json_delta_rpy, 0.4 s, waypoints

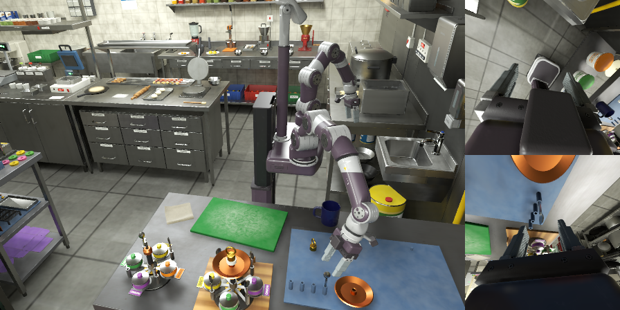R 186 -686 151, -37 -21 -91, 48 -88 1, 60. L 318 387 234, 18 -10 -98, 32 -93 16, 94. Base. Camera 84 -1512 1041, -23 84 -50, 97 23 -5

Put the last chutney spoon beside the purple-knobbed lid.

{"right": {"position": {"x": -13.2, "y": -7.2, "z": -43.0}, "grip": 0.36}, "left": {"position": {"x": -0.1, "y": -0.1, "z": 0.0}, "rotation": {"roll": 0.0, "pitch": -0.1, "yaw": 0.0}}}
